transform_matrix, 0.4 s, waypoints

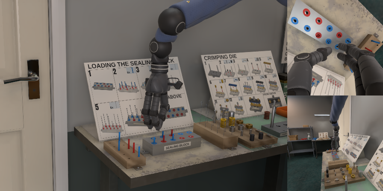R 787 -26 93, -4 9 -100, 2 100 9, 14, tips 0 -20 177, 15 17 178, -15 17 178. Base. Camera 168 1181 559, 47 -84 -26, -87 -50 3
matrix: -0.999 0.021 -0.036 0.787 0.018 0.996 0.088 -0.026 0.038 0.087 -0.995 0.093; gripper: 0.014; thumb: 0.000 -0.020 0.177; index: 0.015 0.017 0.178; middle: -0.015 0.017 0.178
base: 0.000 0.000 0.000

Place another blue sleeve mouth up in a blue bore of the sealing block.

matrix: -0.999 0.020 -0.030 0.851 0.017 0.997 0.080 0.106 0.032 0.079 -0.996 0.089; gripper: 0.013; thumb: 0.000 -0.019 0.177; middle: -0.015 0.017 0.179
base: 0.000 0.000 -0.001
